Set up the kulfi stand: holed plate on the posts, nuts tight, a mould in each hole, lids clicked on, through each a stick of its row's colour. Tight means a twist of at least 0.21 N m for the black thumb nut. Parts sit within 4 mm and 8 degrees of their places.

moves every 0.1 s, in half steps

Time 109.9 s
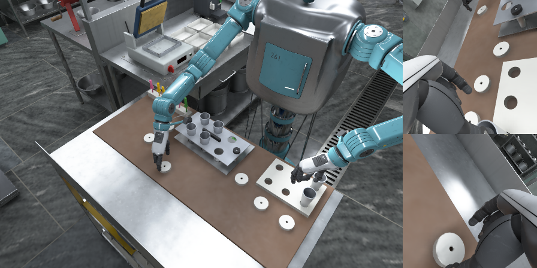C547 R458722420500600500469500405046t515505624i515589625m506543575e498665505 L585701378500600500600500506040t515491624i515416626m507457574e674631396

L538522458500498500500
L519516479
L504506493
hold
hold
L500516500t500498500i500502500
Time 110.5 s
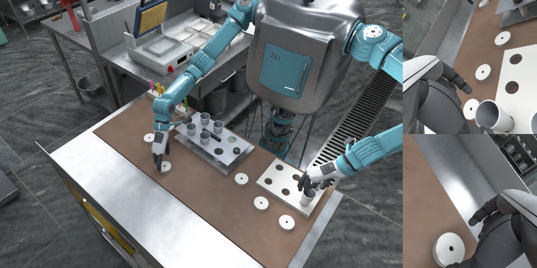C547 R458722420500600500469500405046t515505624i515589625m506543575e498665505 L588704374500600500600500507040t515491624i515416626m507457574e676632397

L500532500t500496500i500504500
L500538500t500496500i500504500
L500536500t500496500i500505500
L502528501t500496500i500505500
L502518501i500505500
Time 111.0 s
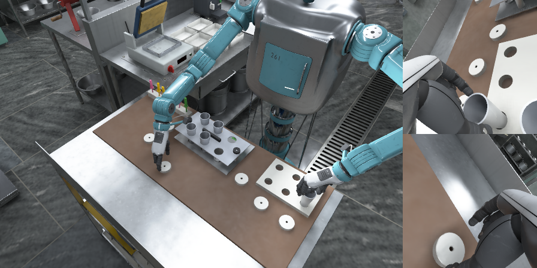C547 R458722420500600500469500405046t515505624i515589625m506543575e498665505 L589712374500600500600500507032t515486624i515422626m507457574e674635396

L500508500t500496500i500506500
Lt500496500i500506500
L500500500t500496500i500506500
L500496500t500496500i500503500
L499474502i500505499
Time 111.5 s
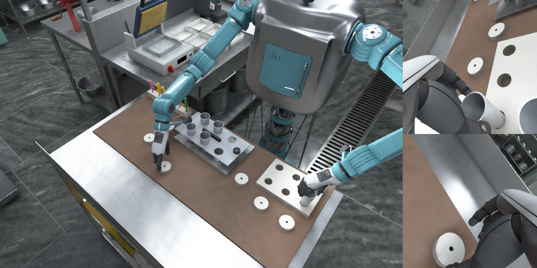C547 R458722420500600500469500405046t515505624i515589625m506543575e498665505 L589713374500600500600500507025t515482625i515428626m507457574e673635396

L491452506t501492499i501509498m500500497e506478499
L463454526t501488498i501512497
L435466548m500500497
L418476561501500498500t501487497i502513497m500500497
L414478560t501487498m500500497
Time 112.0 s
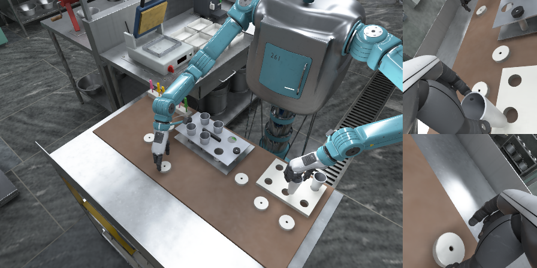C547 R457722420500600500469500405046t515505624i515589625m506543575e498665505 L574703384500600500600500506023t515481624i515430625m507456570e668633394

L415480563m500500497
L415482563
L415480563m500500497e422508484
L415480563e417506488
L415480563m500500497e413506493
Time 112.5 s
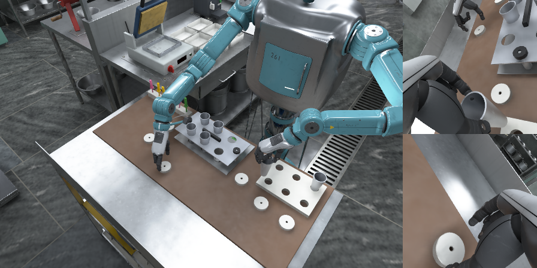C547 R458722420500600500469500405046t515505624i515589625m506543575e498665505 L552698401501600500600499507023t515481624i516430625m507456565e648636389

L416482562e410508498
L416482562e408506504
L416482562m500499499e407506510
L415480563e404502518
L416480564e405500523
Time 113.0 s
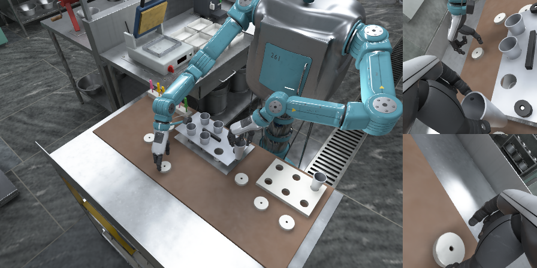C547 R458722420500600500469500405046t515505624i515589625m506543575e498665505 L529693417501600500600499507024t515481624i516430625m507456563e623637391

L416482562e408500530
L420490559e415502534
L442512543
L469532525
L489528509
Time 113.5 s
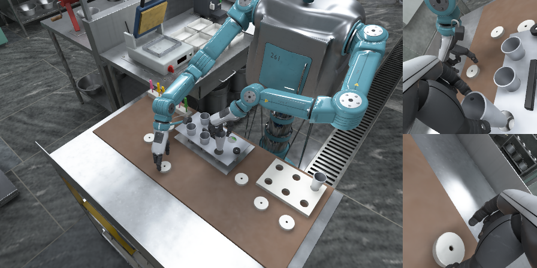C547 R457722420500600500469500405046t515505624i515589625m506543575e498665505 L514695429501600500600499507024t515481624i516430625m507455563e604639398

hold
hold
L500500500
hold
L498506499
L498514499501500498500
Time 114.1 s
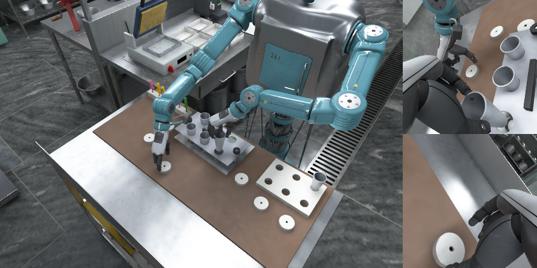C547 R458722420500600500469500405046t515505624i515589625m506543575e498665505 L513696429500600500600500507024t515481624i516430625m507455563e603640399

L498530499
L500544500
L500552500
L500552500
L500542500
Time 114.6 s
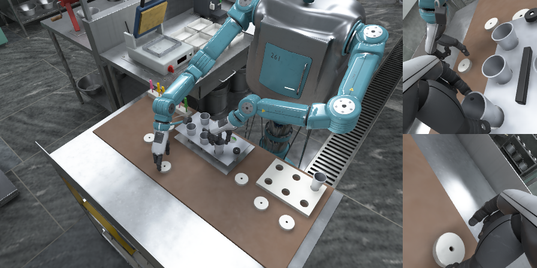C547 R458722420500600500469500405046t515505624i515589625m506543575e498665505 L513707429501600501600499507024t515481624i516430625m507455563e603646401

L500532500
L500518500
hold
hold
R500500500 L500500500t501490498i500509498
L500500500500502500500t500497500i500503500e497490498
